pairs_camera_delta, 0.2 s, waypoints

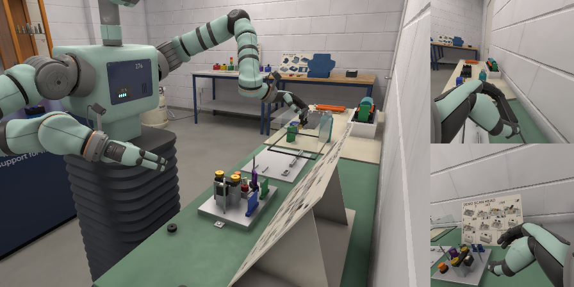R -136 42 620, 55 30 78, 75 23 -62, 35, tips 13 15 104, 20 63 105, 6 63 105. L 295 -111 912, 71 67 -20, -52 31 -80, 55, tips 13 -6 104, 17 -73 105, 3 -74 105. Base. Camera 469, -2 -93 -36

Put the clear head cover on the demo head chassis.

R: position x=+0 y=+0 z=+0 grip=+1 thumb thumb_x=+0 thumb_y=+0 thumb_z=+0 index index_x=+0 index_y=+1 index_z=+0 middle middle_x=+0 middle_y=+0 middle_z=+0 | L: position x=-19 y=-8 z=-4 rotation rx=+0.0 ry=-0.1 rz=+0.0 grip=-15 thumb thumb_x=+3 thumb_y=-15 thumb_z=-1 index index_x=+0 index_y=+10 index_z=+0 middle middle_x=+0 middle_y=+5 middle_z=-1 | base forward=+0 left=+0 turn_left=+0.0
